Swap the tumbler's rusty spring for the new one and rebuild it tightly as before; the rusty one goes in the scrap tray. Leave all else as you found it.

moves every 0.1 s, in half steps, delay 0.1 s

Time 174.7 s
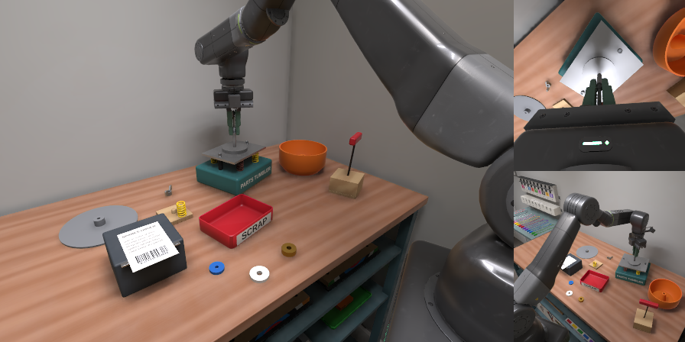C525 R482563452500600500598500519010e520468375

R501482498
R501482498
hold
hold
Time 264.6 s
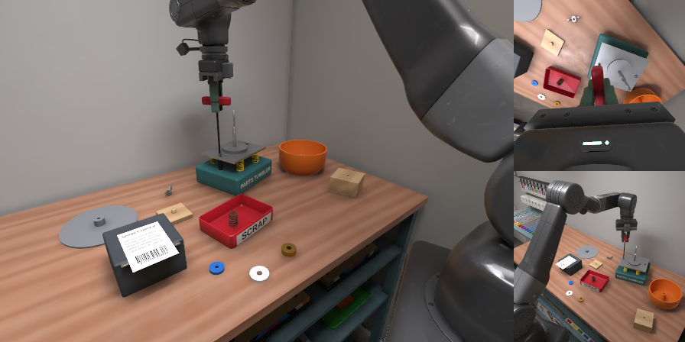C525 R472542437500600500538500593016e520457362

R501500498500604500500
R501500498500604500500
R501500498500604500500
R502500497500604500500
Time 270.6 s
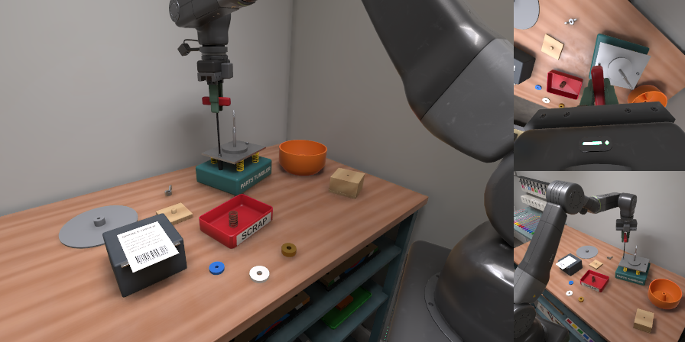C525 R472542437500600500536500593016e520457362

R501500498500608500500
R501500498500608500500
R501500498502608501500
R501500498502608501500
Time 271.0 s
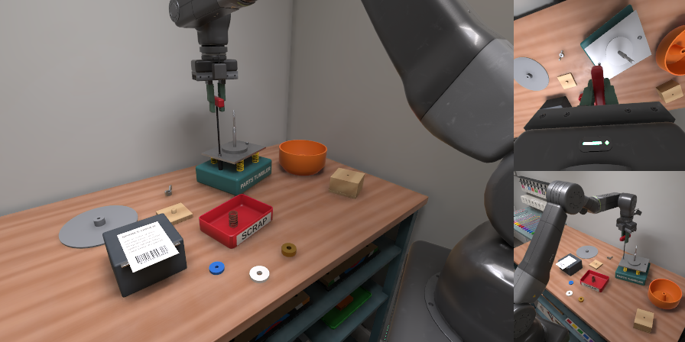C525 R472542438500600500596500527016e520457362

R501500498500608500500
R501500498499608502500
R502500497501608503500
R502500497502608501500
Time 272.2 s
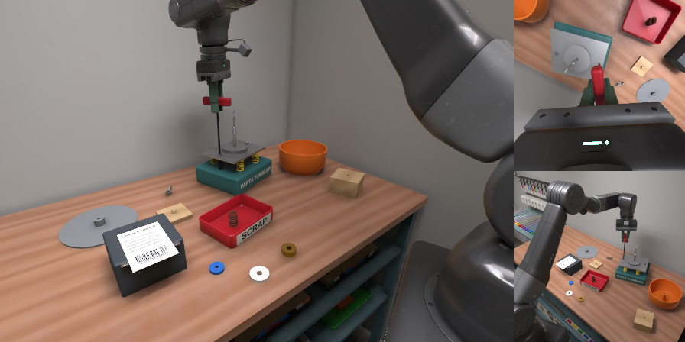C525 R472541438500600500477500403016e520456362

R502494497500414500500
R501500498500398500500
R501500498500396500500
R501498498500396500500
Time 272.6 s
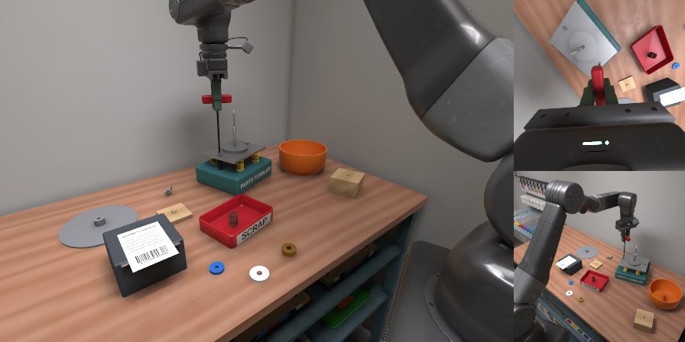C525 R472541438500600500547500412016e520456362

R501498498500396500500
R501498498500396500500
R500498496500394500500
R500498496500394500500
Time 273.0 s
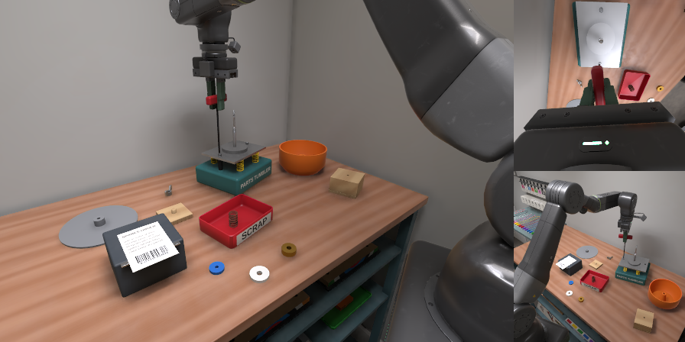C525 R472541437500600500596500473016e520456362

R501498498501396498500
R501498498501396498500
R501498498500394500500
R501498498500394500500
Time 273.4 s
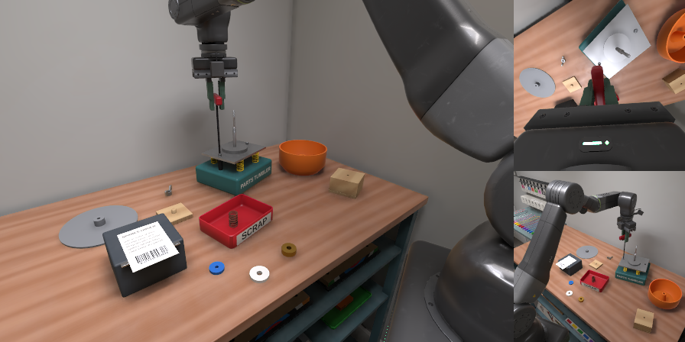C525 R472541437500600500586500550016e520456362

R501498498500396500500
R500498496500396500500
R502498497500396500500
R501498498502396501500
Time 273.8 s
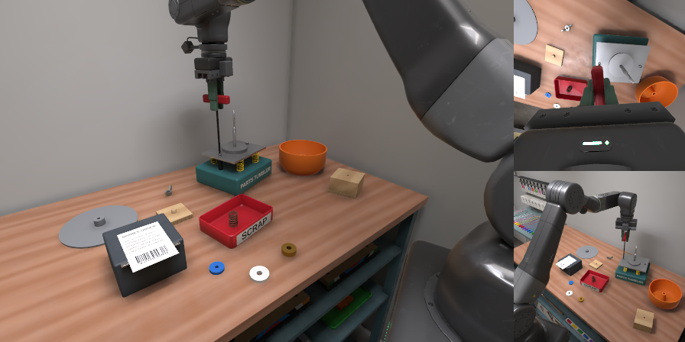C525 R472541437500600500524500597016e520456362

R501498498502394501500
R502498497500394500500
R502500497500396500500
R501500498500396500500
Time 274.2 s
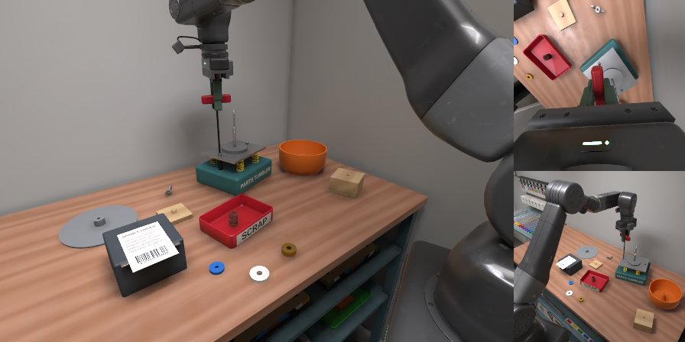C525 R472541437500600500446500584016e520456362

R501498498501396498500
R501498498502396501500
R499498497502394501500
R502498497500394500500
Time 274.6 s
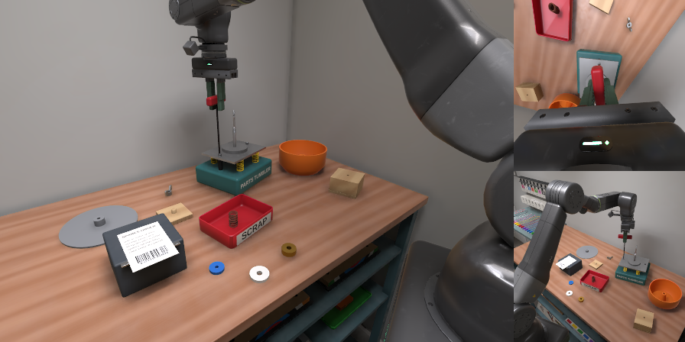C525 R472541437500600500405500530016e520456362

R502498497500402500500
R501504498500440500500
R501508498500480500500
R501508498
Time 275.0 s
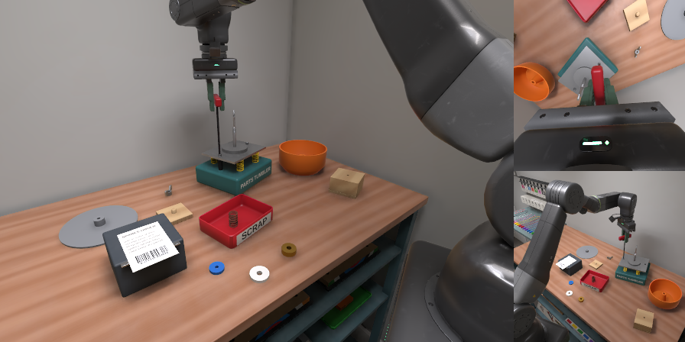C525 R472542437500600500404500473016e520457362

hold
hold
R501500498502544501500
R501500498502586501500
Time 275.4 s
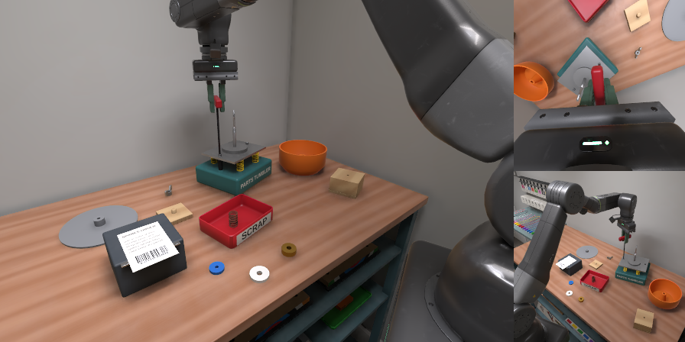C525 R473543437500600500401500486016e520456362

R501500498500602500500
R501500498500604500500
R501500498500602500500
R501500498500602500500
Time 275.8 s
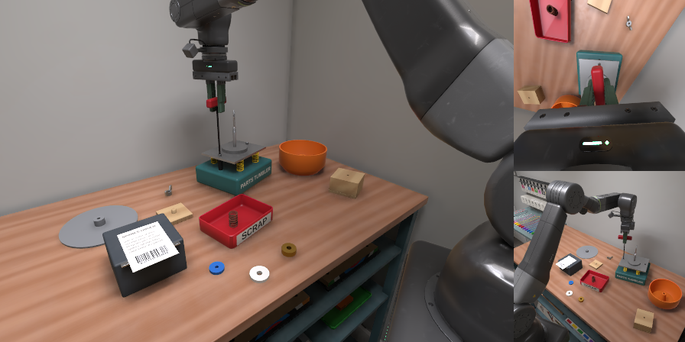C525 R472543437500600500420500559016e520456362

R499500497500602500500
R499500497500602500500
R501500498500602500500
R501500498500602500500
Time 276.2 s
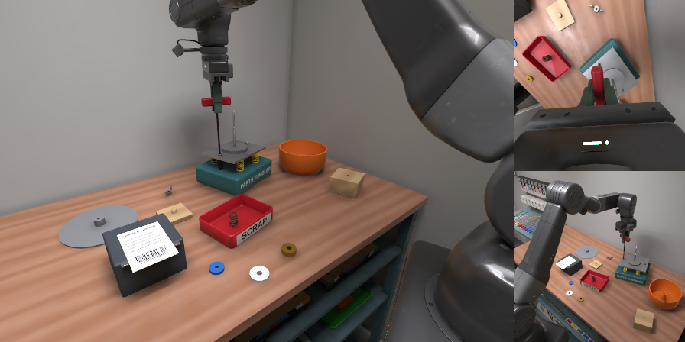C525 R472543437500600500485500599016e520457362

R501500498500602500500
R501500498500602500500
R501500498500602500500
R502500497500600500500
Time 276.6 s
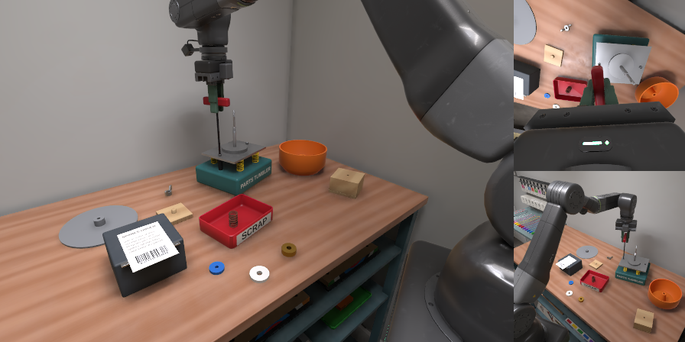C525 R472543438500600500559500581016e520457362

R502500497502600501500
R502500497500602500500
R501500498499602502500
R501500498499602502500
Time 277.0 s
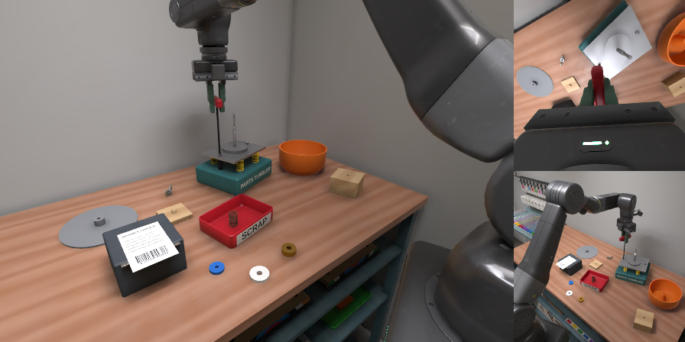C525 R472543437500600500597500526016e520456362

R501500498500602500500
R501500498500602500500
R501500498500602500500
R501500498499602502500
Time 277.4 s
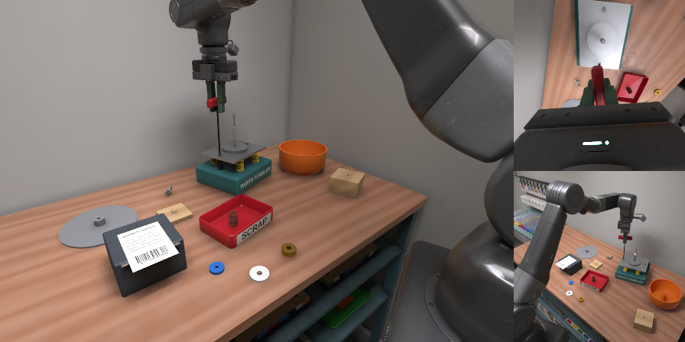C525 R472543437500600500587500450016e520457362

R501500498499602502500
R499500497500602500500
R500500496502602501500
R502500497502594501500
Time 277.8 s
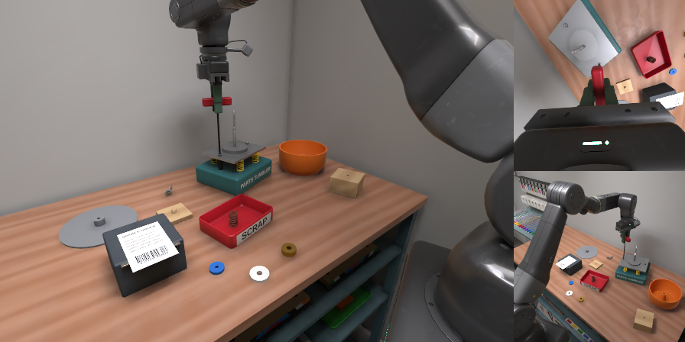C525 R472543438500600500526500403016e520457363

R501492498499552502500
R501486498500502500500
R499486497502450501500
R501494498502412501500
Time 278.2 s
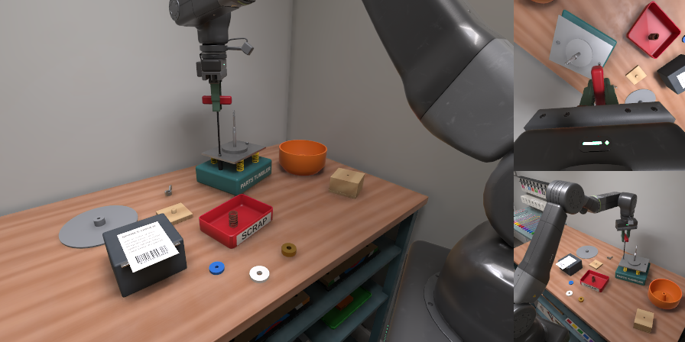C525 R472541437500600500511501401016e520456362

R501498498500398500500
R501500498498396499500
R502500497500396500500
R501498498500396500500
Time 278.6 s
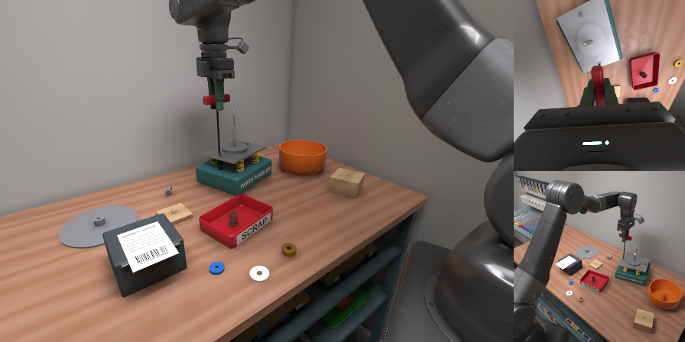C525 R472541437500600500578500438016e520456362

R501496498500396500500
R501498498500394500500
R501498498502394501500
R502498497503396499500
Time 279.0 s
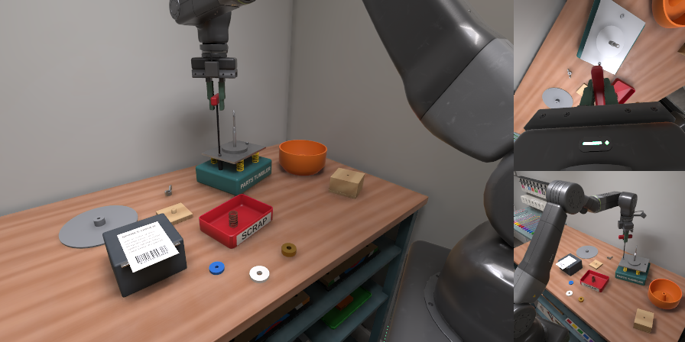C525 R472541438500600500600500503016e520456362

R502498497501396498500
R499500497500394500500
R499500497500396500500
R502498497500396500500
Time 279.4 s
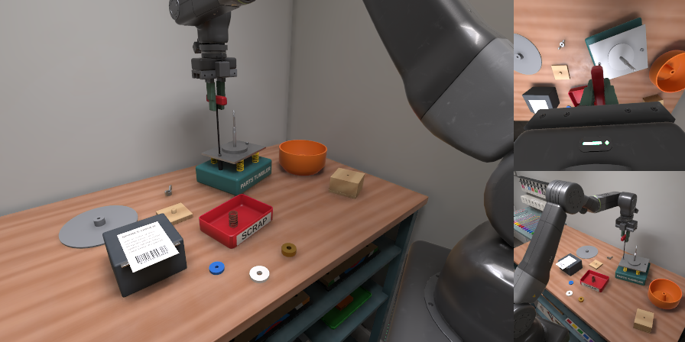C525 R472541438500600500567500574016e520456362

R502498497500394500500
R501498498500396500500
R501498498501396498500
R501498498503394499500
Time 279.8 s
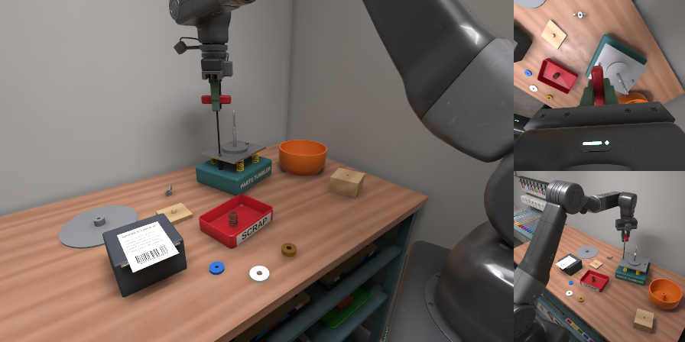C525 R472541437500600500483500599016e520456362

R499498497502394501500
R502498497500396500500
R502498497500396500500
R501498498500396500500
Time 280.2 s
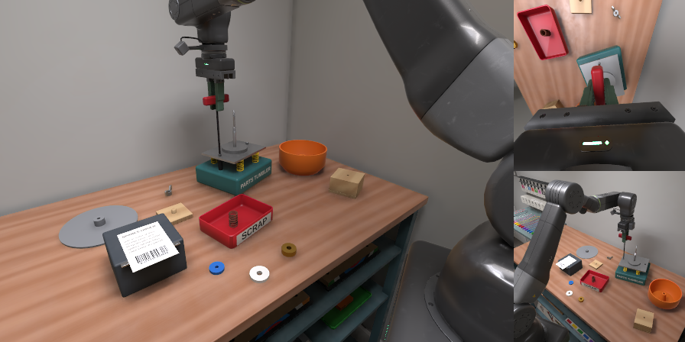C525 R472541437500600500423500564016e520456362

R501498498500396500500
R501498498500394500500
R501498498500394500500
R502500497500402500500
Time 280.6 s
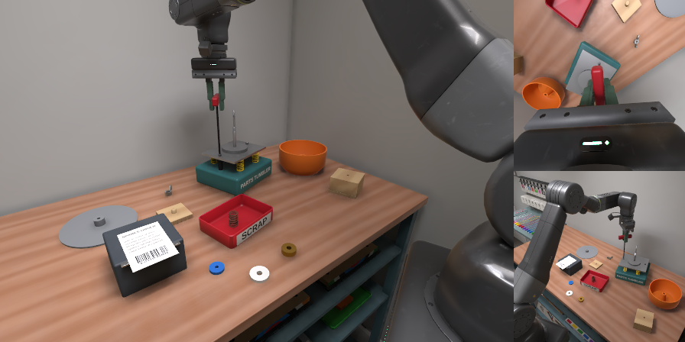C525 R472541437500600500402500479016e520456362

R502504497502440501500
R501508498502480501500
R501506498
R501502498500500500500
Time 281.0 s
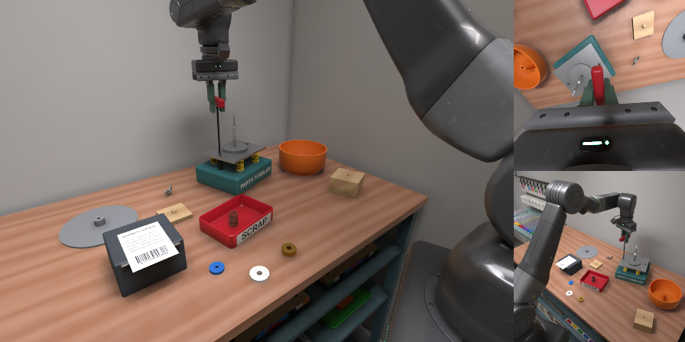C525 R473543437500600500411500453016e520456362

R501500498
hold
R501500498500508500500
R501500498500546500500
R499500497500586500500
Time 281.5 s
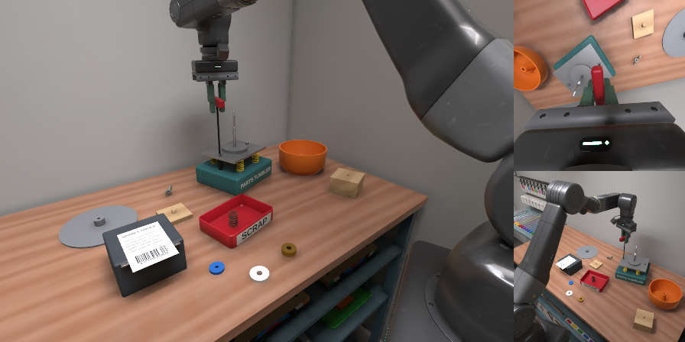C525 R473543437500600500406500467016e520457362

R499500497500604500500
R501500498500606500500
R501500498502606501500
R501500498502608501500
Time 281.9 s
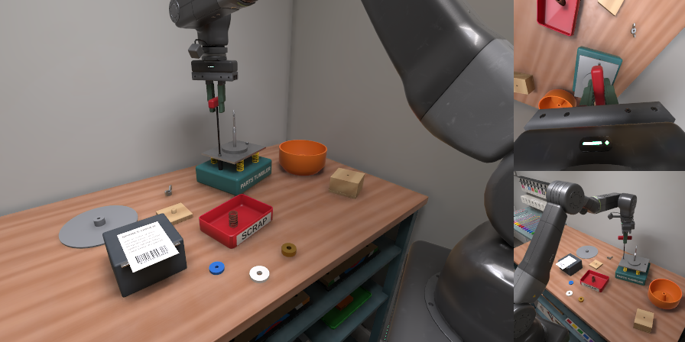C525 R472543437500600500410500544016e520457362

R501500498500608500500
R501500498500606500500
R501500498500606500500
R501500498500606500500
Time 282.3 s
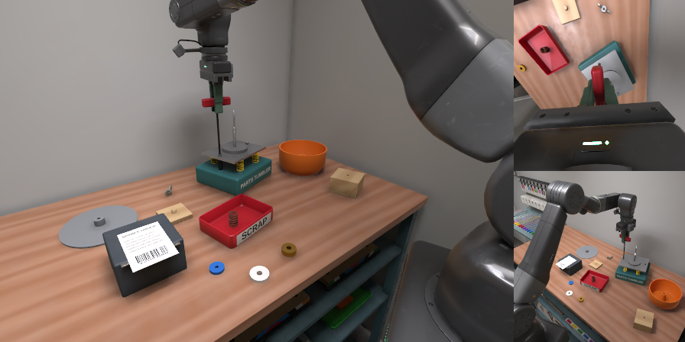C525 R472543437500600500461500592016e520457362

R501500498500606500500
R501500498500606500500
R502500497500606500500
R502500497500606500500
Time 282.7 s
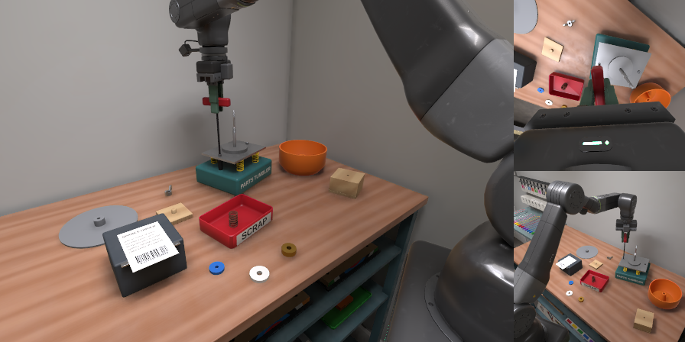C525 R472543437500600500550500587016e520457362

R502500497500606500500
R501500498500606500500
R501500498500606500500
R501500498500606500500
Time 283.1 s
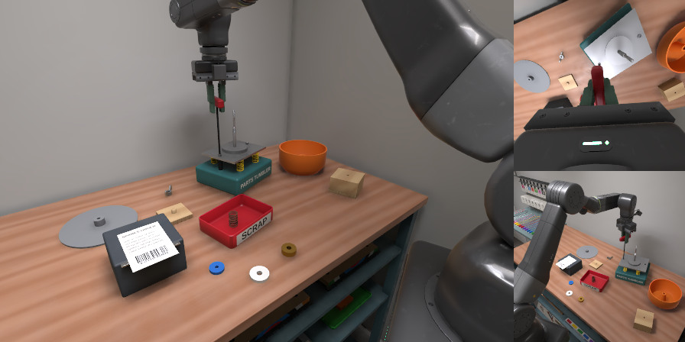C525 R472543437500600500594500533016e520457362

R501500498500606500500
R501500498500606500500
R502500497500606500500
R502500497502606501500
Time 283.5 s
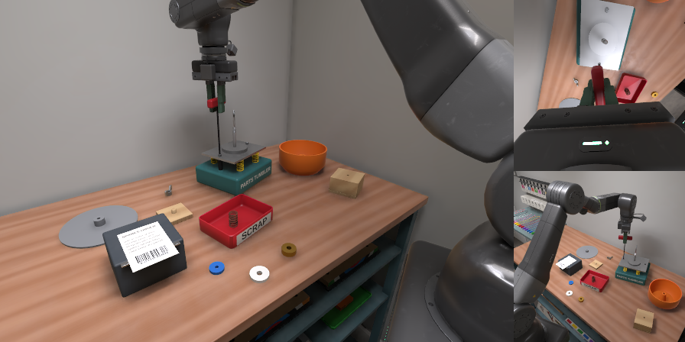C525 R472543437500600500584500445016e520457362

R502500497500606500500
R501500498499606502500
R501500498499606502500
R499500497500598500500
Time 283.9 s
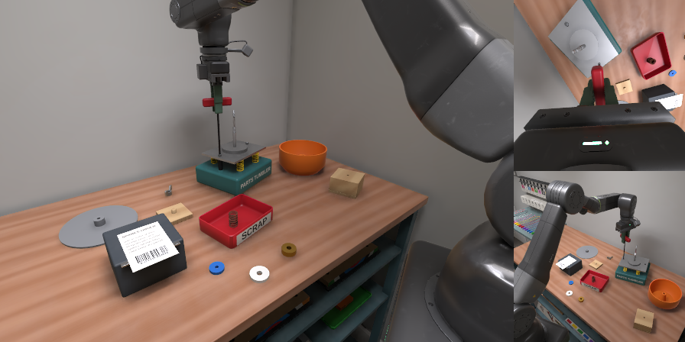C525 R473543437500600500518500402016e520457362

R499494497500556500500
R501486498500504500500
R501486498501450503500
R502492497501412503500
